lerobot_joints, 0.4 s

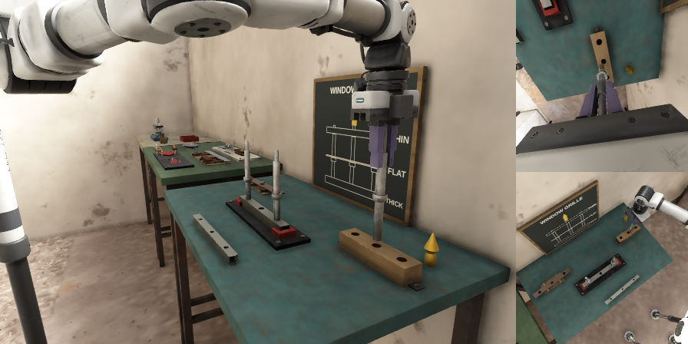R joints 65 96 -91 87 -84 90 -67, 773 -211 209, 1 -1 -100, 100 -2 1, 16. Torso joints 672. Base. Camera 340 -611 323, 41 88 -23, 90 -43 -2
{"j1.pos": 64.9, "j2.pos": 96.2, "j3.pos": -90.6, "j4.pos": 86.7, "j5.pos": -84.5, "j6.pos": 89.7, "j7.pos": -67.2, "grip.pos": 14, "t1.pos": 671.8, "forward.pos": 0.0, "left.pos": 0.0, "turn_left.pos": 0.0}

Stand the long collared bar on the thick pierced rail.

{"j1.pos": 60.9, "j2.pos": 96.6, "j3.pos": -89.2, "j4.pos": 97.0, "j5.pos": -83.9, "j6.pos": 90.0, "j7.pos": -52.8, "grip.pos": 0, "t1.pos": 670.2, "forward.pos": 0.0, "left.pos": -0.1, "turn_left.pos": 0.0}
